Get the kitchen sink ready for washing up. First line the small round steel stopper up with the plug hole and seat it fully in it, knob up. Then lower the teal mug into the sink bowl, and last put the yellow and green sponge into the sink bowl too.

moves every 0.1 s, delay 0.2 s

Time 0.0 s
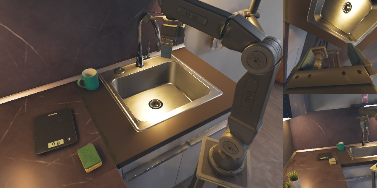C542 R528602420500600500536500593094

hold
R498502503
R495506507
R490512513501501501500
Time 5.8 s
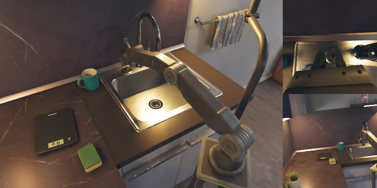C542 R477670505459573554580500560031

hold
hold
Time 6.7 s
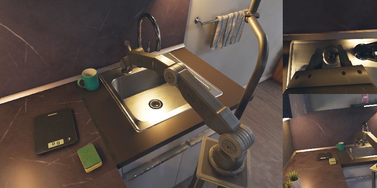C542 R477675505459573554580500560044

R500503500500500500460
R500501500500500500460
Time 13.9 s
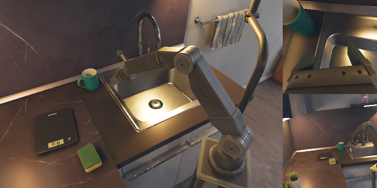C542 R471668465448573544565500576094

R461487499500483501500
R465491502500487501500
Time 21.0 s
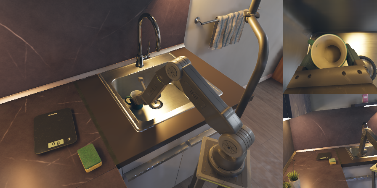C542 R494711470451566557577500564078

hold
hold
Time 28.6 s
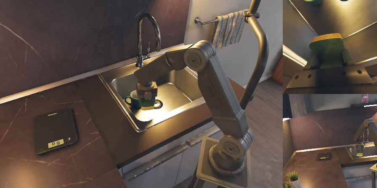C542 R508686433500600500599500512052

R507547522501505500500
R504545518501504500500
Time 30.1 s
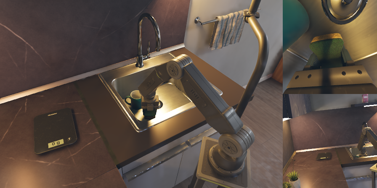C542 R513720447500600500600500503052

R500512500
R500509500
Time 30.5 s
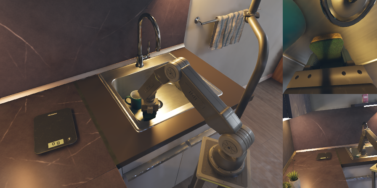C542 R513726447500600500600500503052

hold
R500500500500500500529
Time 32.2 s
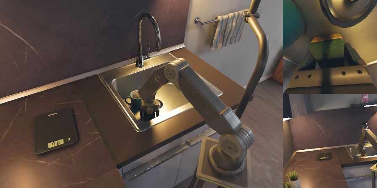C542 R513726447500600500600500503081

R500477500
R501470499
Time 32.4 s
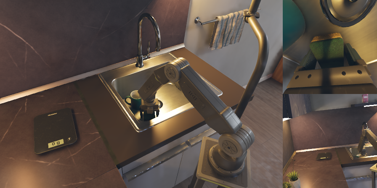C542 R513725447500600500600500503081

R501461498
R502455496
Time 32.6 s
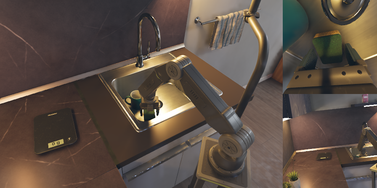C542 R513719447500600500600500503081

R503451494
R505450492
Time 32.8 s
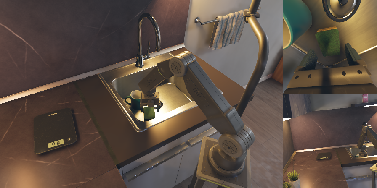C542 R513713447500600500600500503081

R505450491
R506451490
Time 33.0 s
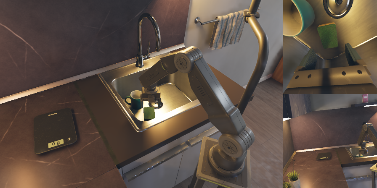C542 R514700445500600500600500503081

R506454490
R505458491
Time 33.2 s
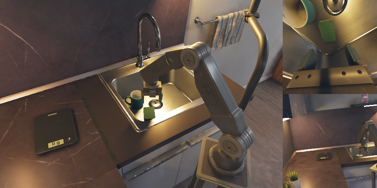C542 R515692443500600500600500503081

R504465493
R504472494
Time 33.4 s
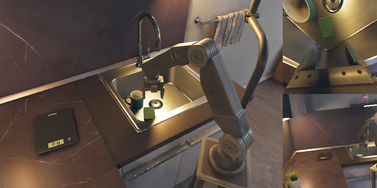C542 R516679441500600500600500503081

R503481496
R501488497
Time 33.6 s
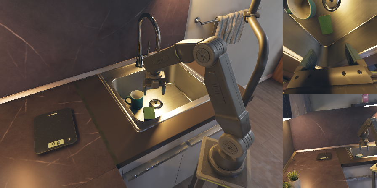C542 R517672439500600500600500503081

R500494499
hold
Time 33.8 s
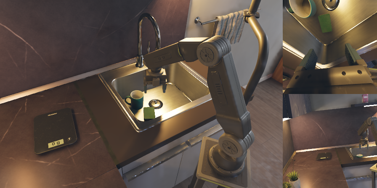C542 R518669438500600500600500503081

R500499500
hold
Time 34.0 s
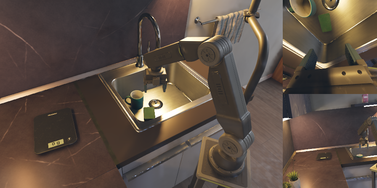C542 R518668438500600500600500503081

hold
hold
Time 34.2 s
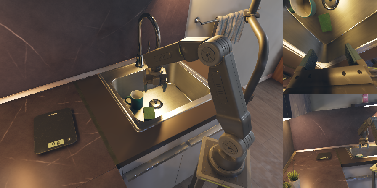C542 R518667438500600500600500503081

hold
hold
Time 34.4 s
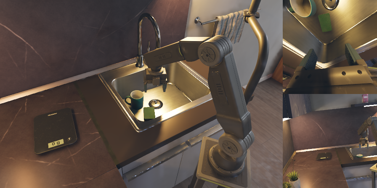C542 R518667438500600500600500503081

hold
hold
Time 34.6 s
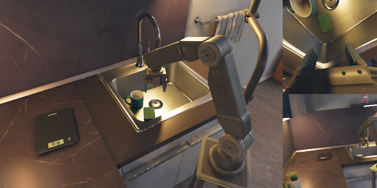C542 R518667438500600500600500503081

hold
hold
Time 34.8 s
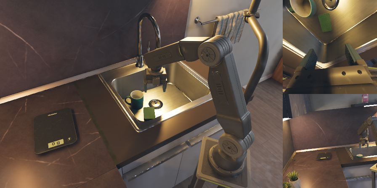C542 R518667438500600500600500503081

hold
hold
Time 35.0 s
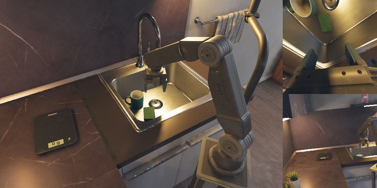C542 R518667438500600500600500503081

done
